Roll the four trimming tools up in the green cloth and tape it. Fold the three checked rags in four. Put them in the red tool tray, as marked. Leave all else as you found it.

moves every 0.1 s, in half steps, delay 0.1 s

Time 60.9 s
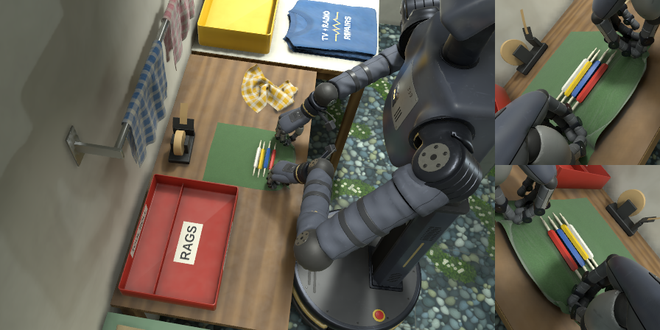C557 R545827484499600499404499473000t514545621i520553624m504553623r488552622l473553609e637761529 L539828445497600502582504443000t516455619i521444622m504441623r488440621l472438609e546751355

L498510500t501494498i500504499m500502500r500503500l500503500
L498508500t501493497m500502500
L498508500t501492497i500504499m500502500r500502500l500502500
L498508500
L496506501
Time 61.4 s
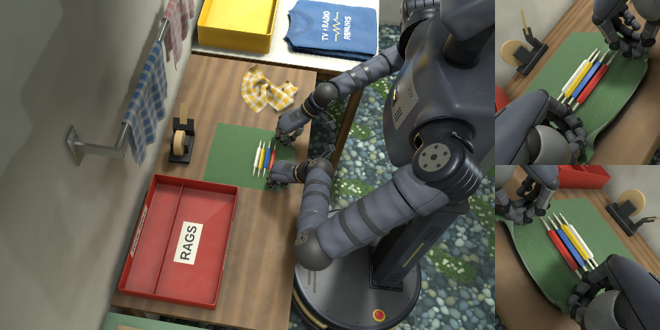C557 R545827484499600499404499473000t514545621i520553624m504553623r488552622l473553609e637761529 L539828445497600502582504443000t516455620i521446622m504444623r488444621l472442609e546751355

Li500505499m500501500r500502500l500501500
L496508501l500501500
L496508501t501492497m500501500l500502500
L496506503t502491497i499505499m500501500
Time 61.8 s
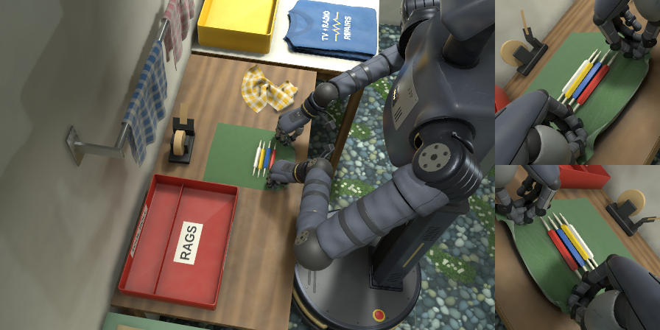C557 R545827484499600499404499473000t514545621i520553624m504553623r488552622l473553609e637761529 L538828445497600502582504443000t515455620i521447623m504445623r488446621l472443609e546751355

Lm500501500r500501500
L498508500t502490496m500502500
Li500506498r500501500l500501500
L498508498t502489496r500501500
hold
Lm500502500r500501500
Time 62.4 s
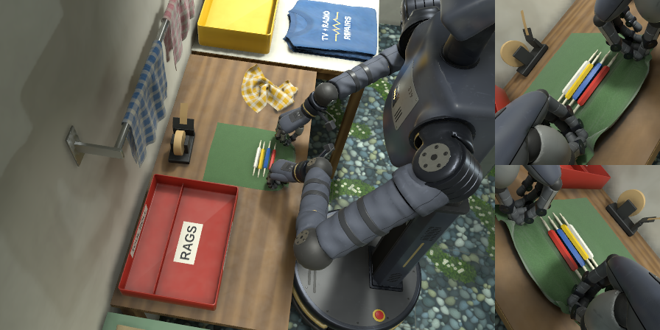C557 R545827484499600499404499473000t514545621i520553624m504553623r488552622l473553609e637761529 L538828446497600502582504443000t515455621i521447623m504447623r488447621l472445609e545751356

Lt502489495i499507498l501501500
Lr500501500
Lt502488495r500501500l500501500
Lm500502499l500501500
Li499507497r500501500
R500506502502500498500 L498506498498500498500l500501500
R498504502501500496500 L498504498497500496500
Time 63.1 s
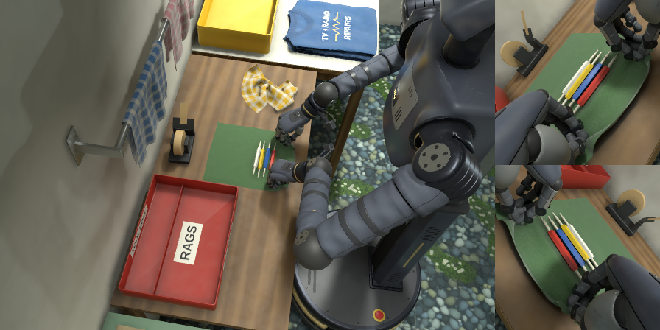C557 R545827484499600499404499473000t514545621i520553624m504553623r488552622l473553609e637761529 L538828446497600502582504443000t515455621i521447624m504448623r488449621l473447609e545751356

R496500503501500494500 L496500499497500495500
R495494505500500490500 L494494499496500491500i500508497
R493488504500502488500i500492497 L492488500495500487500
R493484504498502488500 L492484500495500485500
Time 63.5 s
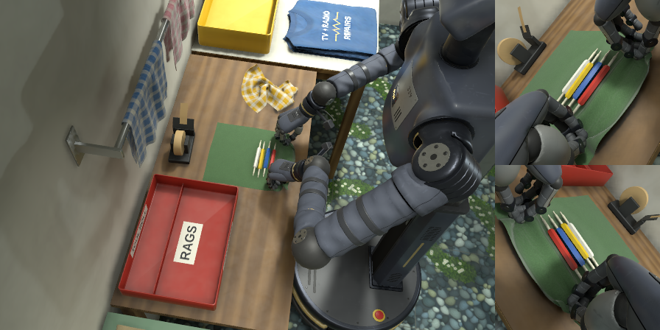C557 R544827485504600500404504473000t514546621i520554624m504553623r488552622l473553609e634761530 L537827445502600500582498443000t515454621i521446624m504448623r488449621l472447609e543749356

R492484502497500486500 L492482500495500485500
R492486502499500484500m500497499 L490482502497500484500t500506503i500500501m500500502r500503500l500504500
R494490501 L494490501498500488500t500504503i500502501m500502502r500504500
R498496502499500496500 Li500503501
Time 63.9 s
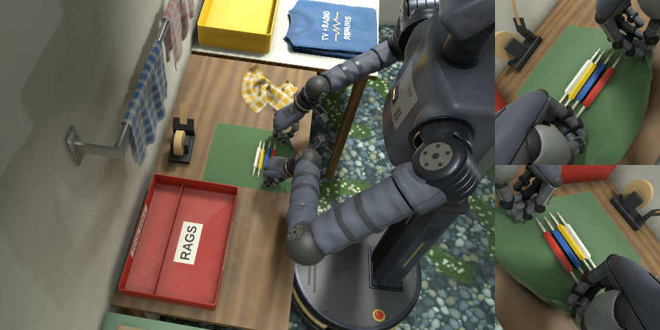C557 R543824485513599498404512474000t515546621i521554624m504554623r488552622l473553609e629761532 L536823445512599497581488443000t515455622i521445625m504447624r488450621l472448609e540746356

R500500502r500499500 Lt500501501i500502500m500501500r500498500l501497500
Lt501491497i499507497m500503498
R500500500 Lt502484494i499510496m500505498l500497500
L500500500t502487495i499507497m500503498r500498500l500498500
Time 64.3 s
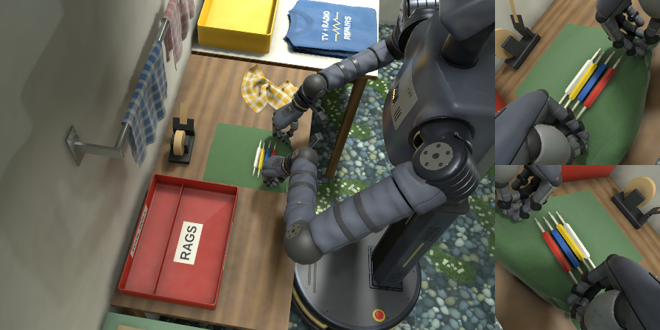C557 R543823485515599498405514474000t515546620i521554624m504553624r488551622l473553609e628761532 L536823445514599497581486443000t515457624i521448625m504450625r488450621l473448609e540745356

L500500500501500504500t501496499i500503499m500500499r500497500l500498500
L504498499502500508500t500510501i500493500m500491501r500492500l500490500
L508498498500500510500t500508501i500496500m500496501r500497500l500495500
L510500498500500512500t500512501i500492500m500490501r500491500l500494500
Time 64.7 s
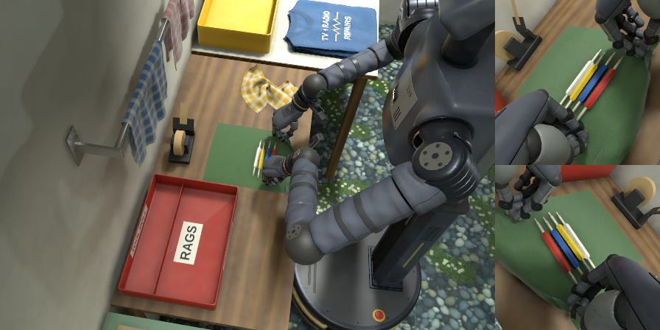C557 R543823486515599498405514474000t515546620i521554624m504553624r488551622l473553609e628761532 L536823445512599497582489443000t515457624i521446626m504448625r488446621l473444609e540746356

L510500498503500514500t500506500i500495500m500495500r500496500l500497500
L511502496505500513500t500508500i500492500m500491500r500490500l500493500
L513506493507500513500i500494500m500494500l500495500
L511506494506500509500t500508500i500493500m500492500r500492500l500491500
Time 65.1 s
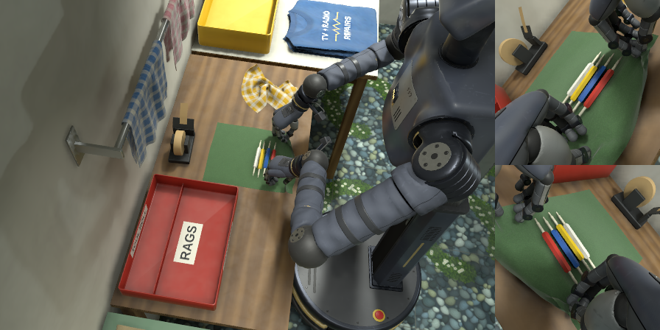C557 R543823486515599498405514474000t515546620i521554624m504553624r488551622l473553609e628761532 L538823445503600499582497443015t515468624i521437625m504438625r488438621l473437609e543749355

L509506494503500505500t501510500i500491500m500490500r500491500l500490500
L504502497503500504500l500491500
R500500500 L502502500t500505500
L500500502500500500500
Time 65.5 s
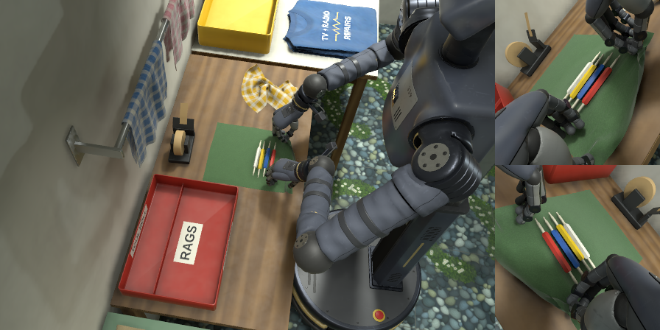C557 R543823485515599498405514474000t515546620i521554624m504553624r488551622l473553609e628761532 L539824444497600502582503443037t515479624i521427625m504427626r488427621l472425610e546751353

hold
L500500500
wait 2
L500504500
L500510500
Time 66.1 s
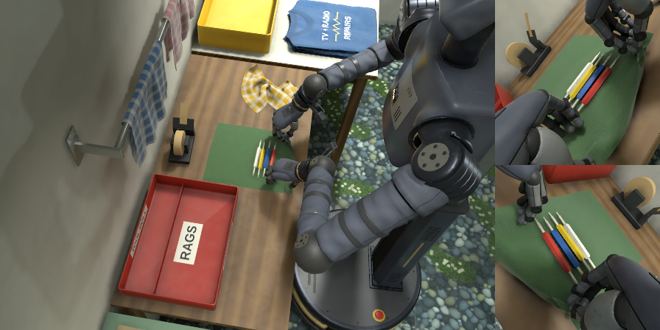C557 R543823485515599498405514474000t515546620i521554624m504553624r488551622l473553609e628761532 L539824444497600502582503443040t515480624i521426625m504426626r488426621l472424609e546751353

L500512500
L498512498
hold
L500502500
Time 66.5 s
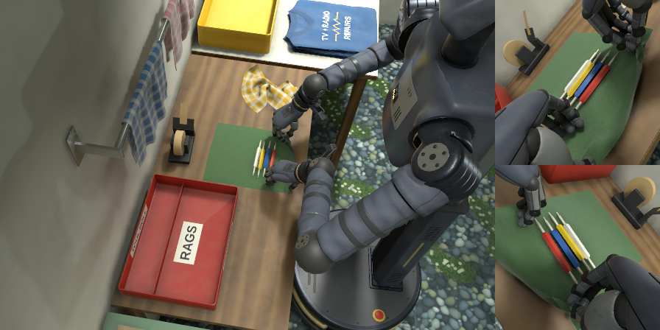C557 R543823485515599498405514474000t515546620i521554624m504553624r488551622l473553609e628761532 L539826444497600502582503443040t515480624i521426625m504426626r488426621l472424609e546752353

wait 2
L500502500
L500504500
L500508500
L500510500
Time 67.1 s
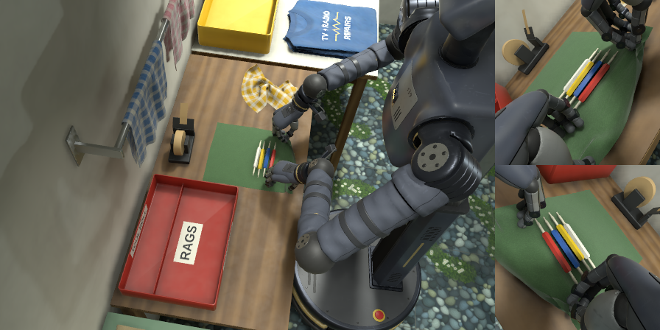C557 R543823485515599498405514474000t515546620i521554624m504553624r488551622l473553609e628761532 L539827444497600502582504443040t515481624i521426625m504426626r488426621l472424609e547752354

L500512498
L500510498
Lt502497500i500502500m500501500r500506500l500506500
L498508498t502491499i500505499m500503499
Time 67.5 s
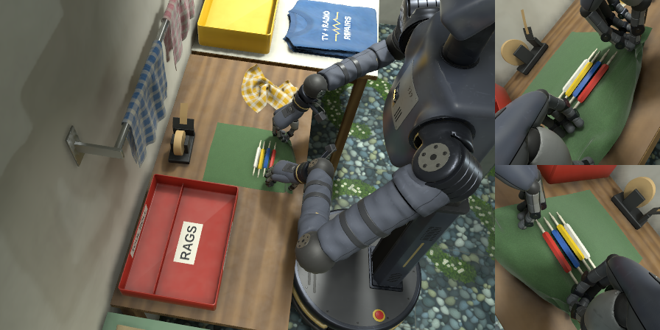C557 R543823485515599498405514474000t515546620i521554624m504553624r488551622l473553609e628761532 L539827444498600502582503443040t514481624i521426625m504426626r488426621l472424609e547752354

Lt503482496i500509498m501505498
L496506499t504470492i499514497m501508498r500502500
Lt503473491i499514497m500508498r500502500l500502500
L498504500t499513504i500493502m500498502r500497500l500497500
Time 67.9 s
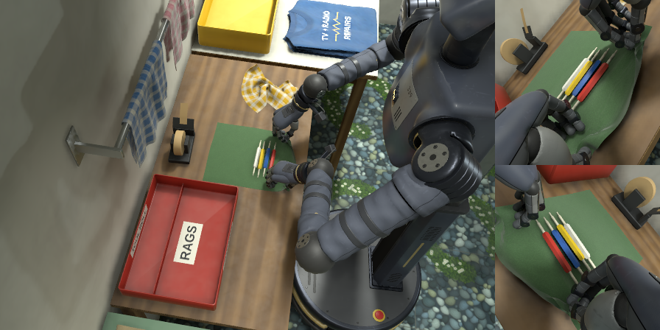C557 R543823485515599498405514474000t515546620i521554624m504553624r488551622l473553609e628761532 L539828444498600502582503443008t517458619i520438623m504432624r488432621l472430609e547752354

L500504500t498522507i501490503m500497502r500498500l500498500
L500506500t498522506i501488503m500495502
Rt502510496 Lt499511503i501495502m500499502r500502500l500502500
L500508498t499510503m500501501
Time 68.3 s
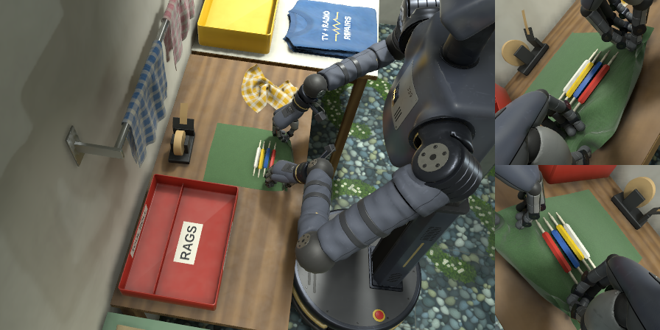C557 R543823485515599498405514474000t515547620i521554624m504553624r488551622l473553609e628761532 L538827445497600503582504443023t515469623i521431625m504430625r488430621l472428610e547752354

Lt500501501i500503500m500501500r500506500l500506500
Rt502510496i499491497 L501508496t501489497i499510497m500504498r500506500l500506500
Lt502479493i499515495m500507497r500505500l500505500
Rt502511496l500499500 L498506498t503477492i499513496m500507498
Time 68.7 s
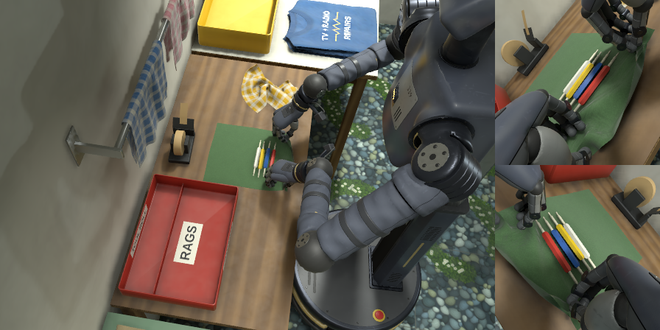C557 R543823485515599498405514474000t515547621i521554625m504553624r488551622l473553609e628761532 L539827445497600502582503443020t515468623i521434625m504432625r488436622l472433610e547752354

Ri499490496m500497499r500499500 L498504500t503477489i500512496m500507498l500502500
L498504500i500511497m500506499r500502500l500502500
Rm501496499l500499500 Lt502485493i500510497r500503500l500503500
Rt503511495i499489496r500499500 L500506500t501489496i499509498m500501501r500503500
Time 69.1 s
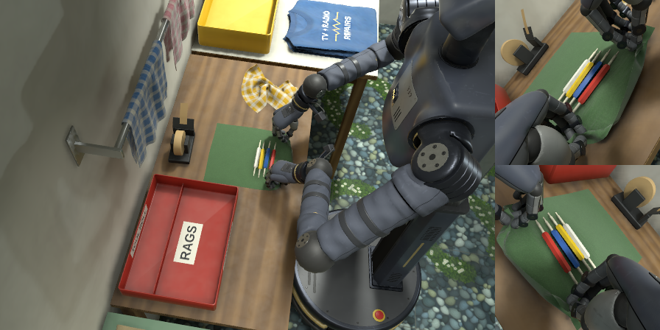C557 R543823485515599498405514474000t514547621i521554625m504553624r488550622l472552609e628761532 L538828445497600502582504443000t516454620i521441623m504441622r488438621l472437610e547752354

Lt501491497r500503500l500503500
Rt502512495m500496498 L498506500t501494499i500507499r500503500
Rl500499500 Lt501492497i500508498m500501500r500503500l501503500
Lt501494498i500507498
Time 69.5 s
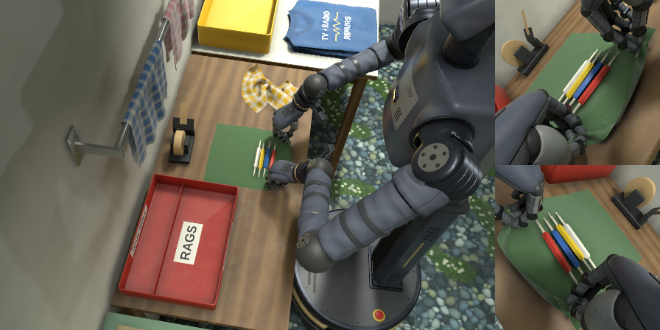C557 R543823485515599498405514474000t515547621i522554625m504553624r488549622l472551609e628761532 L538827445497600503582504443000t516455621i521442624m504442623r488442622l472440610e547752354

Rr500499500 L498506500t501487495i499510497m500503500l500502500
Ri498489495 Lt501487494m500502499r500501500
L496506501t503477488i499516494m500505498
Lt503476487i499517493m500505498r500502500l500501500
Lt504474485i499518492m500506498
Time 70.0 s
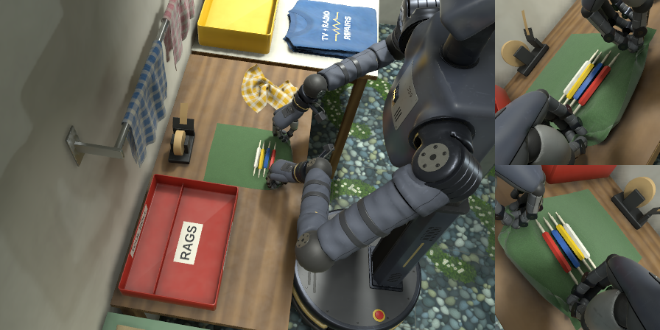C557 R543823485515599498405514474000t514547622i520554625m504553624r488548622l472550609e628761532 L538827445497600503582504443000t516455621i520442625m504445623r488445622l472443610e546752355

Rm500496498 L496504499t504473484i500520492l500502500
Lt505472484
Lm501505498r500501500
Lt504477487m501506498r500502500l500501500
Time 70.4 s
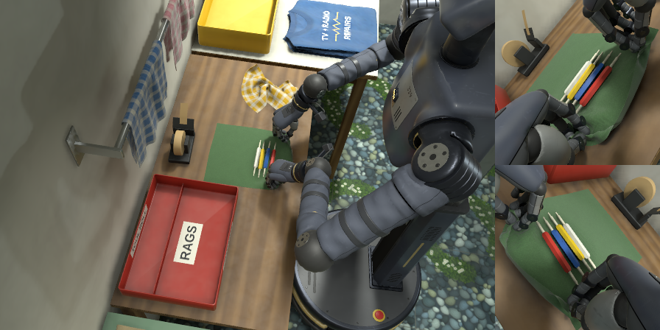C557 R543823485515599498405514474000t514547622i520554625m504552624r488548622l472550609e628761532 L537827445497600502582504443000t516449619i528445624m504446623r488446622l472445610e546752355

L502504500i492513494m501509496l500502500
L502506500
Lr500501500
Li492514493
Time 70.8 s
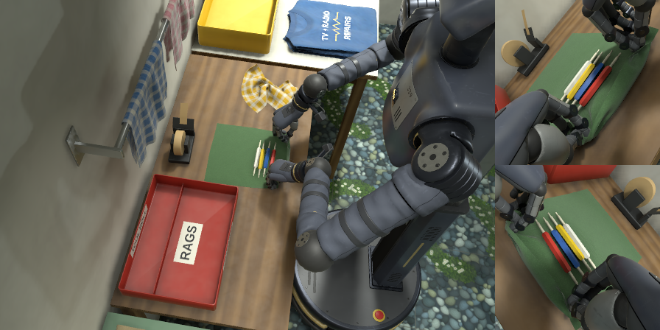C557 R543823485515599498405514474000t514547622i520554625m504552624r488548622l472550609e628761532 L537827446497600502582504443000t515444618i527448624m503444624r488448622l472447610e546752355

hold
Li495517492
Lt507483489
hold
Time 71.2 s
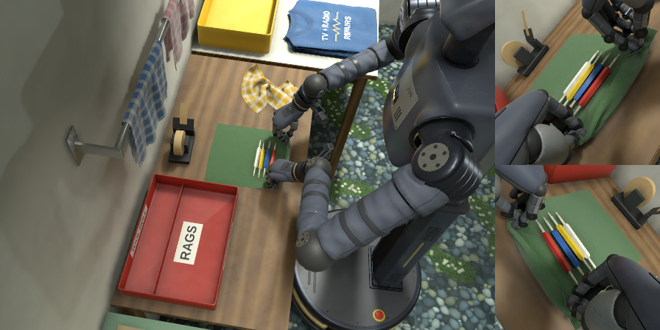C557 R543823485515599498405514474000t514547622i520554625m504552624r488548622l472550609e628761532 L538827446497600503582504443000t511443617i520445625m501440625r488449622l472447610e546752355

hold
Li499519491
hold
Lt508484490
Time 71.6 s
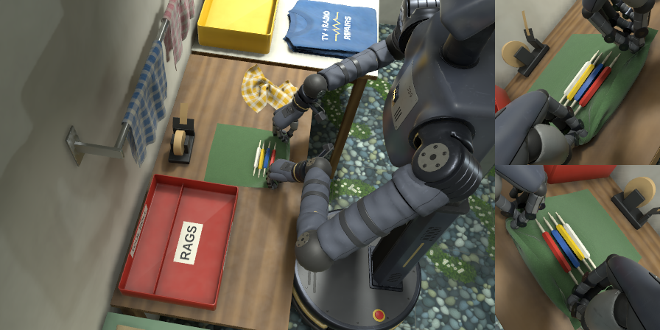C557 R543823485515599498405514474000t514547622i520554625m504552624r488548622l472550609e628761532 L537827445497600502582504443000t512443617i524449623m503440626r488449622l472447610e546752355

Li496514493
Li496512494
hold
hold
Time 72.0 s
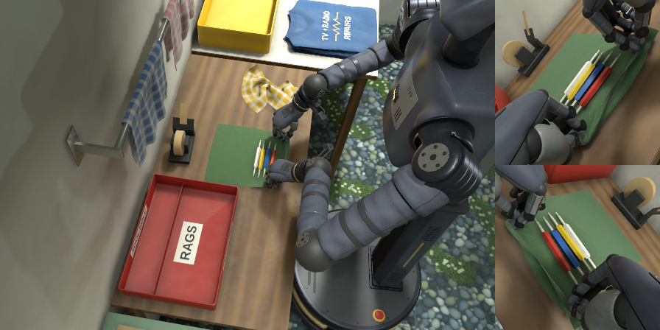C557 R543823485515599498405514474000t514547622i520554625m504552624r488548622l472550609e628761532 L537827445496600502582504443000t513442617i525451623m503440625r488449622l472447610e546752355

L500506500499500496500
R500500500500500498500 L500502500499500494500i494510495
R498498500 L498498502496500491500
R498498498499500496500 L497494505496500489500
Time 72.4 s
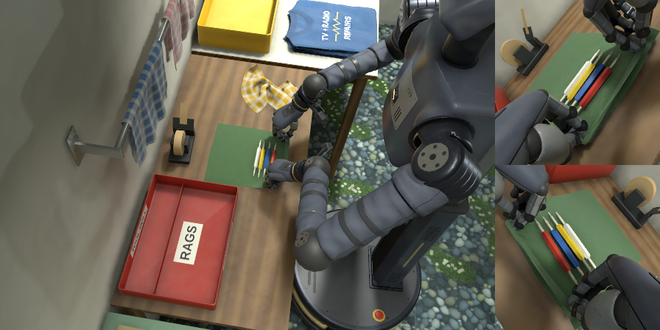C557 R543823485516599498405515474000t514547622i520554625m504552624r488548622l472550609e628761532 L537827446500600501582501443000t514441616i524451623m503441625r488449622l472447610e545751355

R496498499499500496500 L493488507495500485500i496512494
R496496499499500496500 L491486508496500482500
R494494499499500494500 L489484506496500482500
R494494499498500492500 L491486504497500484500
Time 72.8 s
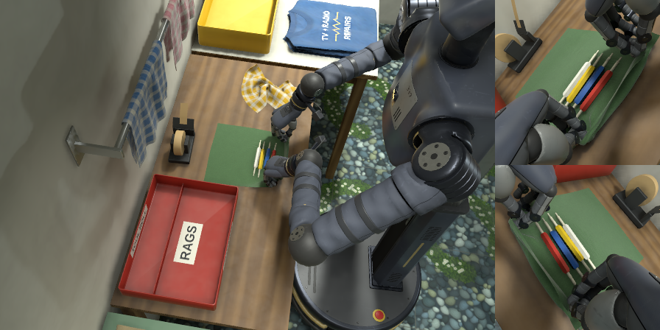C557 R543822485519598497405517474000t514547622i520554625m504552624r488548622l472550609e626761532 L536825447510599498582491443000t514441616i523451623m503441625r488449622l472447610e543749357

R492494500498500490500 L490486502497500484500
R490494500498500488500 L490488502496500482500
R488492500498500488500 L486488503496500482500
R488492500498500488500 L486488503496500482500e480476510
